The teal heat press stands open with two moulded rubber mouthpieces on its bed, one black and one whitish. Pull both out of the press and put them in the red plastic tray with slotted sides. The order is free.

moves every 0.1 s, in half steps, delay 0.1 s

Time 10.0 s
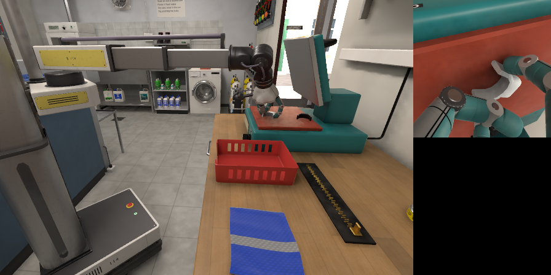C525 R559565441526591533557458570048t500528602i529516648m470516648e519510428

R492496484503504496500
R484490468507508492500
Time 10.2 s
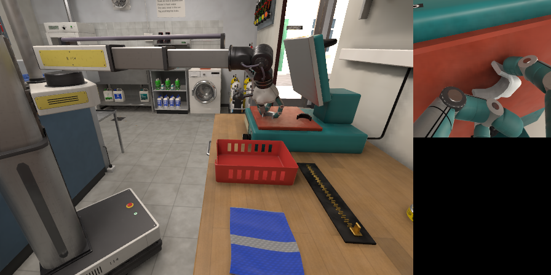C525 R559565441527591533557458570048t500529602i529516648m471516648e519510428

R475484448511510490500
R469482435513512489500
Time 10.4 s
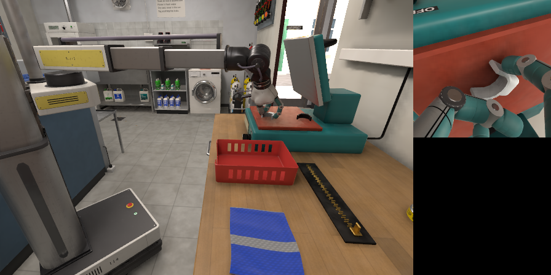C525 R557564436531589535558454567046t500529602i529515648m471514648e516510425

R465484417512516492500
R462490407509516496500
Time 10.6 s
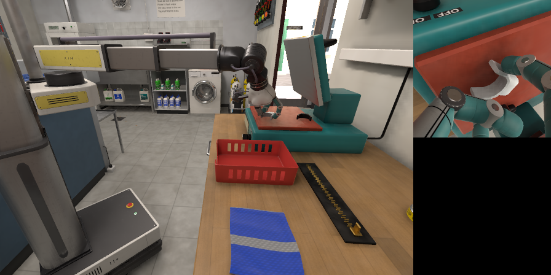C525 R554562429536586537560449562046t500529602i529514648m472514648e510509418

R464500402503516501500
R466508401499516507500
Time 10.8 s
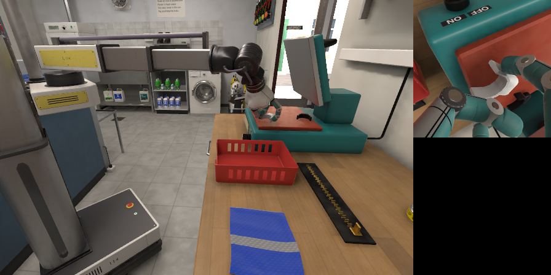C525 R550561419539584537563446557045t500529602i528514648m472514648e505509409

R470516399493516512500
R472520400488516517500
